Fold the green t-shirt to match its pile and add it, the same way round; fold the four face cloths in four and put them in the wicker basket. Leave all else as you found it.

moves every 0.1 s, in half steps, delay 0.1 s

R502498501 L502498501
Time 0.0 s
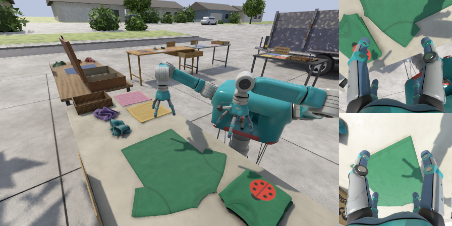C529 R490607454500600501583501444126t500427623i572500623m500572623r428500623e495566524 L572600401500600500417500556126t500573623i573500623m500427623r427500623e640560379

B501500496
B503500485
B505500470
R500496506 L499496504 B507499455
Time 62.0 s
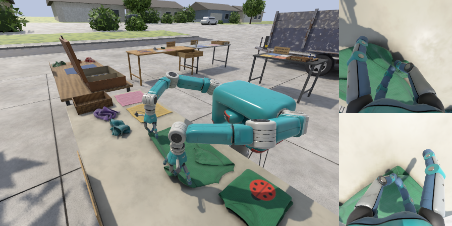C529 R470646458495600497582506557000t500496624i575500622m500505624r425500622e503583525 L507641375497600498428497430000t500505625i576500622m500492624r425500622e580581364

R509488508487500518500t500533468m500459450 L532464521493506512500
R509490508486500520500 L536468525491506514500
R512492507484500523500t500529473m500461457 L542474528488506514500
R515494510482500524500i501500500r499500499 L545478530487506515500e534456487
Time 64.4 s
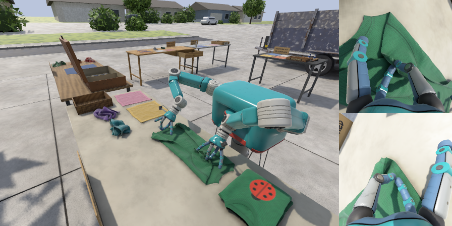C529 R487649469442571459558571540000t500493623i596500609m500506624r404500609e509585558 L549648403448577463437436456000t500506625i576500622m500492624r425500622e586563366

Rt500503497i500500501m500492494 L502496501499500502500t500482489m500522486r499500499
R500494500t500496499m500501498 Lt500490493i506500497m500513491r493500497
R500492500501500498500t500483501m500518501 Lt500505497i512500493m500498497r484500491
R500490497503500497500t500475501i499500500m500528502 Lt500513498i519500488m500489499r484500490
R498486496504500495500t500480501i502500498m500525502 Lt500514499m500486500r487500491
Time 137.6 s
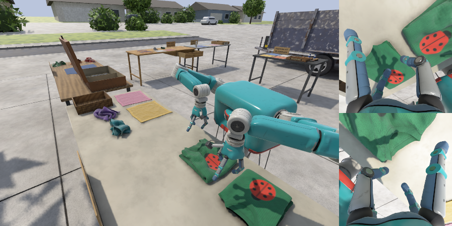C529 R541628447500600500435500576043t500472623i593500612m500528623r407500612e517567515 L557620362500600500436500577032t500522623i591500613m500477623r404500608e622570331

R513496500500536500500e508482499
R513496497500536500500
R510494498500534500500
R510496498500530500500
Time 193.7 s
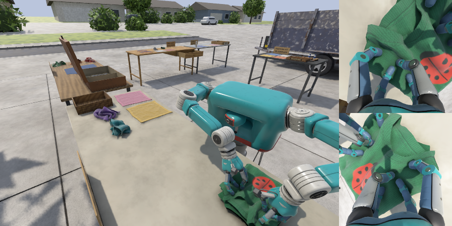C529 R570643357531585456452553569008t500489623i545500623m500510623r455500623e521587445 L586643331488598517444480580009t500511623i545500623m500489623r456500623e663586336

R500472503 L502480501
R500452503 L502464501
R499438504 L503450500
R495442509 L503446500
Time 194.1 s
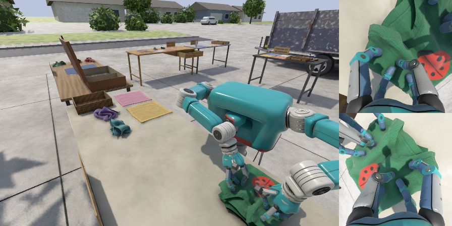C529 R570636358531585456452553569009t500489623i545500623m500511623r455500623e521584445 L586637331488598517444480580009t500511623i545500623m500489623r456500623e664585336

R493458515 L504448498502500501500
R485470527 L511454491505500504500
R478474542 L517460483508500506500
R468478557 L529464475509500508500
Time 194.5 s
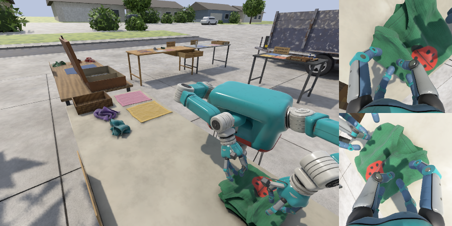C529 R567628362531585456452553569009t500489623i545500623m500511623r455500623e518578448 L588627329486597519444476580009t500511623i545500623m500489623r456500623e664582337

R460484566 L537468468510500506500
R455490572 L542474462509500505500
R457492573 L542480462506500505500
R467494558 L534486471505500504500
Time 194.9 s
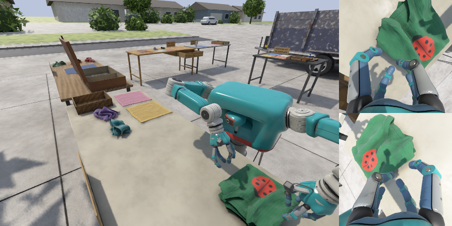C529 R558625377531584456452554569009t500489623i545500623m500511623r455500623e506574460 L595621322482595526445468578009t500511623i545500623m500489623r456500623e670581338

R479496537 L523492482503500503500
R490498518502500501500 L512496492
hold
hold
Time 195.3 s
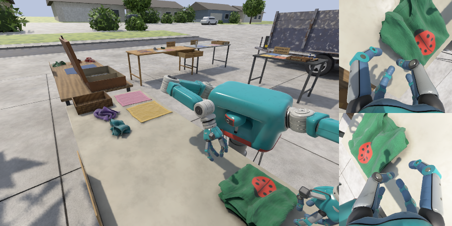C529 R554625384530585456451553569009t500489623i545500623m500511623r455500623e500573468 L599620318480594528446466577009t500511623i545500623m500489623r456500623e673581338

hold
R502496501t500496500i521500500m500505501r479500500 L500496503t500504500i522500500m500496500r478500500
R500494503501502498500t500488500i550500486m500513501r450500486 L499492504501496498500t500513500i550500486m500487500r449500487
R500490506504506498500t500488500m500513500 L499488507500492497500
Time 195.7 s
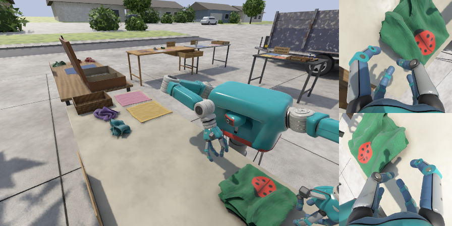C529 R554625384530585457452553570013t500487623i555500624m500513623r445500624e500573468 L599620318480594528446466577013t500513623i556500624m500487623r445500624e673581338

R499488507506508500500i527500488r473500488 L497484510498490496500i527500488r473500488
R501484508507512501500i511500492r488500492 L497480513498486493500i512500492r489500492
R499480510511514499500 L496476515499482492500r495500496
R498478514514516499500 L495472519498478490500
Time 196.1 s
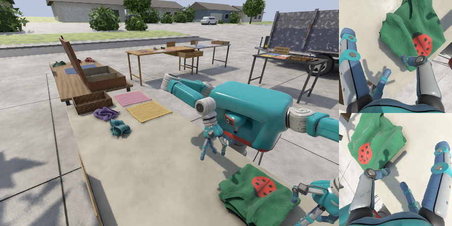C529 R553622385528587459457549576034t500476623i593500611m500524623r406500610e501571469 L599617320482595525437469571035t500524623i594500610m500476623r407500611e672580339

R498476514514520499500 L493472523497474487500
R499476517515522497500 L495476527497470487500
R497476519518524497500 L494482529499466489500e498480506
R499480520517524499500 L494490529499464492500
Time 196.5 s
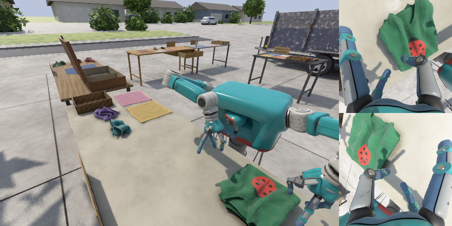C529 R553618388524591465471541587035t500476623i595500609m500524623r404500609e503566469 L597612325486597520421476557035t500524623i596500609m500476623r404500609e671577339

R499484520514526499500e513470506 L494492532498464493500
R499486520513528500500 L497494534498466493500
R500486521512528502500 L497494534498466493500
R499488523512528502500 L497496534498464493500
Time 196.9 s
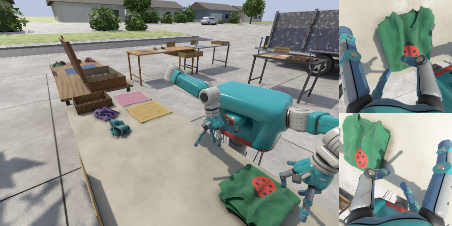C529 R552615393517594471490531595035t500476623i595500609m500524623r404500609e506560470 L596611332486598515408482534035t500524623i596500609m500476623r404500609e672573341

R499488523512528502500 L497496534498464493500
R500490521510528501500 L498496537498464493500
R500490521510528501500 L498496537498464493500
R499490523513528500500 L499494536498464493500
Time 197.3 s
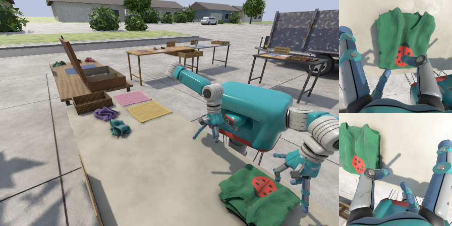C529 R551613397511596476511523597035t500476623i595500609m500524623r404500609e508555472 L595611340488599510401487508035t500524623i596500609m500476623r404500609e673571341

R499488523513528500500 L500496537498464493500
R502490523512528502500 L501496540498464493500
R502492523510528501500 L502496541500464494500
R501492524510530501500 L502496541500464494500
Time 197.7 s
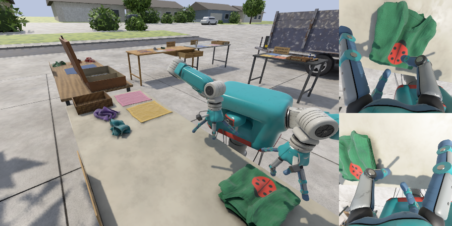C529 R551612402506598483531515594035t500476623i595500609m500524623r404500609e511551473 L595610348491599506402492481035t500524623i596500609m500476623r404500609e672569342

R501492524512528502500 L501496543498464493500
R501494524512528502500 L502496544498464493500
R502494523512528502500 L504496542498466493500e489480507
R502494523510526501500 L505498541498468493500
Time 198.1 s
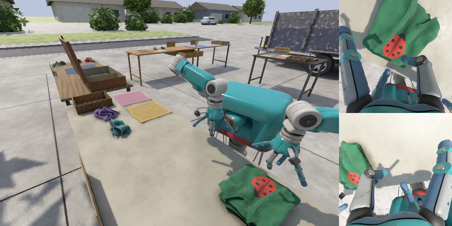C529 R551611407502599490551507586035t500476623i595500609m500524623r404500609e513547474 L595610357494600502411496455035t500524623i596500609m500476623r404500609e670567343

R502494523510524501500 L503496537500470494500
R500496518508520499500 L503496534500474494500
R503498515507516501500 L504498529498478496500
R501498514504514501500 L503498524500482497500
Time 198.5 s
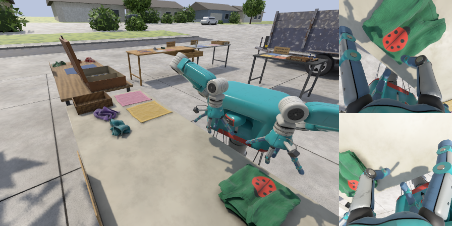C529 R551610412501600497565502576035t500476623i595500609m500524623r404500609e515545475 L596610364499600501422499437035t500524623i596500609m500476623r404500609e667563344

R502496510504512501500 L503498518500486497500
R500496506503508500500 L503496513500490497500
R502498504 L502496507
R502498504 L502498504500498500500
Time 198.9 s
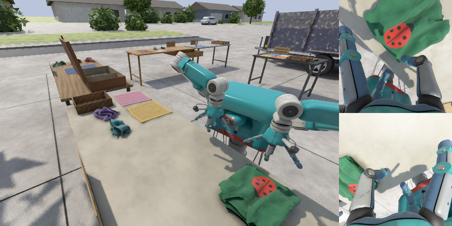C529 R551610413500600500571500571035t500476623i595500609m500524623r404500609e515544476 L597610367500600500428500430035t500524623i596500609m500476623r404500609e665562344

R502498501500500500500
hold
hold
hold
B499500504
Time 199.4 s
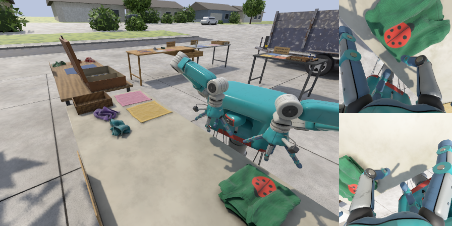C529 R551610414500600500571500571035t500476623i595500609m500524623r404500609e515544476 L597610368500600500429500430035t500524623i596500609m500476623r404500609e665562344

R502496501 B497500510
B495500519
B493500528
B490501536
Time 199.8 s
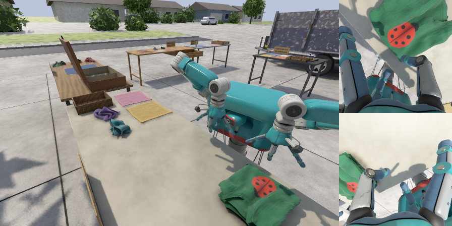C529 R554610413500600500568500573035t500476623i595500609m500524623r404500609e516544474 L601610368500600500431500427035t500524623i596500609m500476623r404500609e669562347

B488502542
R502498501 B487503550
L503496500 B485504558
R501498498 L503498500 B483506566
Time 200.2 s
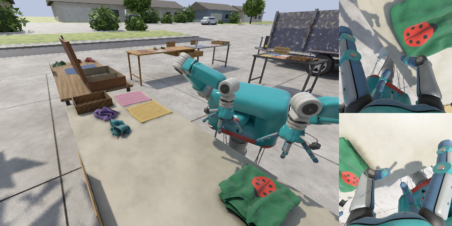C529 R564610411500600500559500580035t500476623i595500609m500524623r404500609e519544468 L616610372500600500440500420035t500524623i596500609m500476623r404500609e684562357

L502498501 B481507577
B480508588
R503498500 L503498500 B480509598
B480511604
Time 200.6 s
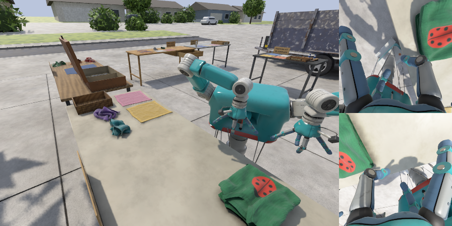C529 R579610410500600500546500589035t500476623i595500609m500524623r404500609e525544459 L636610380500600500454500411035t500524623i596500609m500476623r404500609e705562376

B480512608
B480514608
B479516609
B479518610
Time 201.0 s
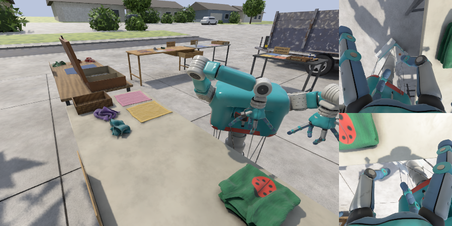C529 R599610410500600500524500597035t500476623i595500609m500524623r404500609e535544446 L662610395500600500476500403035t500524623i596500609m500476623r404500609e730562406

L502496501 B479520611
B479522610
L500498500 B479524609
B479526606
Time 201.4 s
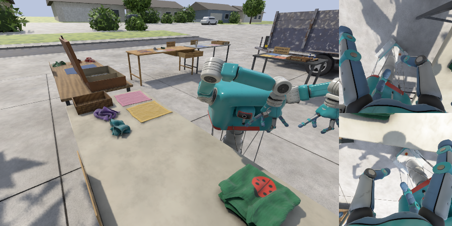C529 R620610414500600500499500600035t500476623i595500609m500524623r404500609e549544434 L685610415500600500500500400035t500524623i596500609m500476623r404500609e748562443

R500498500 B479528603
B480530598
B481533594
B482534591
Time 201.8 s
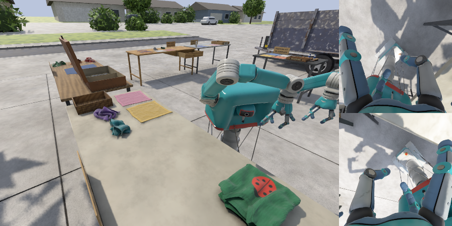C529 R637610422500600500478500598035t500476623i595500609m500524623r404500609e563544425 L700610436500600500521500402035t500524623i596500609m500476623r404500609e755562478

B483536584
B484538578
B486540571
B488542564
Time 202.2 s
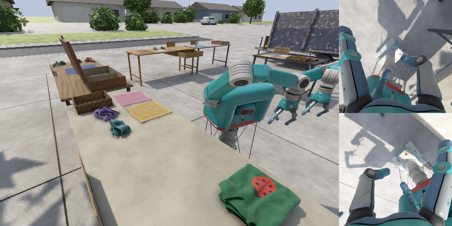C529 R648610429500600500462500593035t500476623i595500609m500524623r404500609e576544421 L708610454500600500537500407035t500524623i596500609m500476623r404500609e756562505

B489543556
B490545542
B492546533
L497496500 B494547522
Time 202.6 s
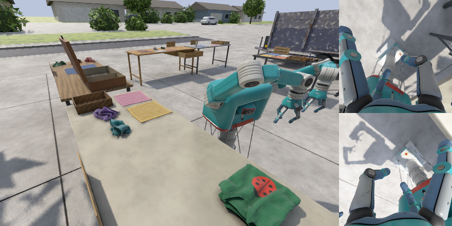C529 R655610434500600500453500588035t500476623i595500609m500524623r404500609e584544418 L712610464500600500546500411035t500524623i596500609m500476623r404500609e754562522

R500498500 L501498498 B493549506
B488550495
L493496499 B480548509
B473546522
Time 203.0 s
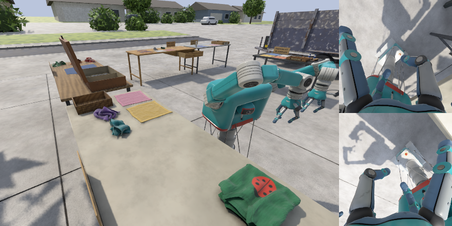C529 R653611434500600501454500589035t500476623i595500609m500524623r404500609e584544419 L711610464500600501545501411035t500524623i596500609m500476623r404500609e754562523

B468545523
L499498502 B462544523
B456544523
B451543523
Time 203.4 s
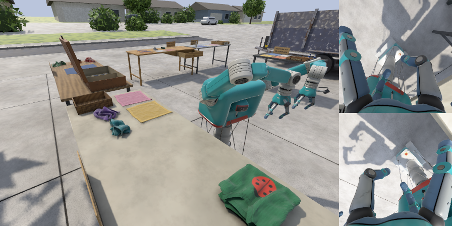C529 R647610446500600500454500589035t500476623i595500609m500524623r404500609e578544430 L705610476500600501545501411035t500524623i596500609m500476623r404500609e748562533

B445542523
B441541523
B437540523
B433538523
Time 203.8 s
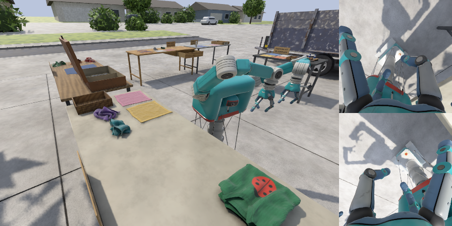C529 R637610466500600500454500589035t500476623i595500609m500524623r404500609e568544448 L695610496500600500545501411035t500524623i596500609m500476623r404500609e739562552

B430537523
L499496502 B427536523
B426535524
B424533524
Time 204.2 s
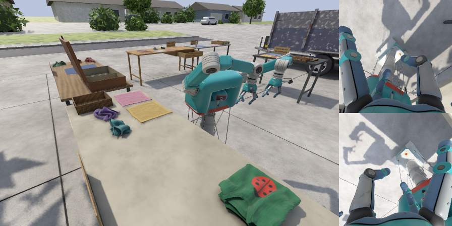C529 R624610492500600500454500589035t500476623i595500609m500524623r404500609e555544474 L681610522500600500545500411035t500524623i596500609m500476623r404500609e726562577

B422532524
B422531524
B423529524
B424528524
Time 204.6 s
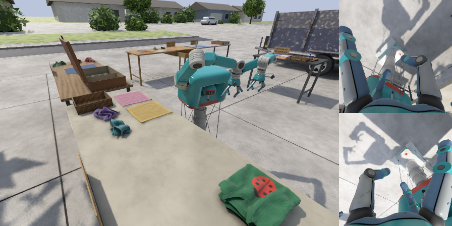C529 R609610521500600500454500589035t500476623i595500609m500524623r404500609e541544502 L667610550500600500545500411035t500524623i596500609m500476623r404500609e711562605

B425527524
B427526523
R497496503 B430525523
B433523523
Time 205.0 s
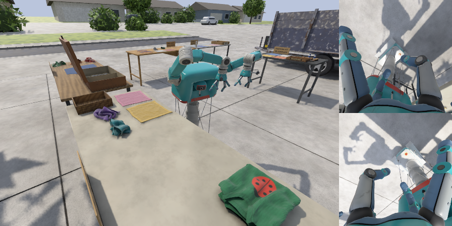C529 R595610548500600500454500589035t500476623i595500609m500524623r404500609e527544529 L653610578500600500545500411035t500524623i596500609m500476623r404500609e697562632

B437522524
B440521524
B446521524
L498498499 B451520523
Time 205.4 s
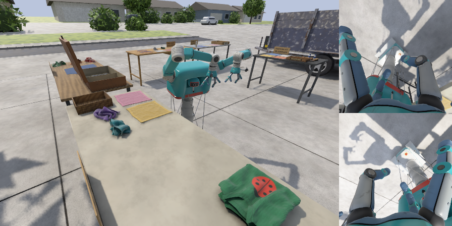C529 R583610571500600500454500589035t500476623i595500609m500524623r404500609e515544553 L641610601500600500545500411035t500524623i596500609m500476623r404500609e685562656

B455519523
B461518523
B467518523
B474518523
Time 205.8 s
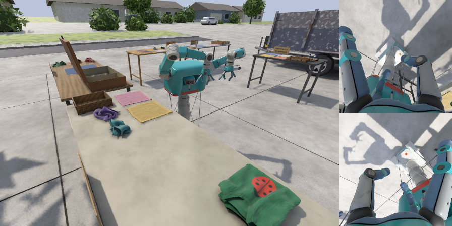C529 R575610586501600500454500589035t500476623i595500609m500524623r404500609e506544569 L633610616500600500545500411035t500524623i596500609m500476623r404500609e677562672

B480517523
B486517523
hold
B497518516
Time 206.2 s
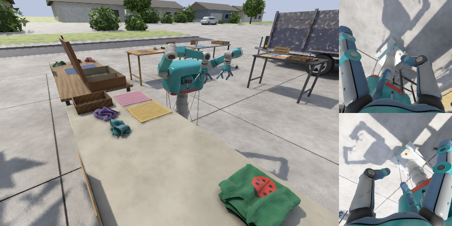C529 R573610593501600500453500588035t500476623i595500609m500524623r404500609e503544576 L630610623500600500547500412035t500524623i596500609m500476623r404500609e673562681

B500519498
R496498499 B501519485
B502519472
B504518462
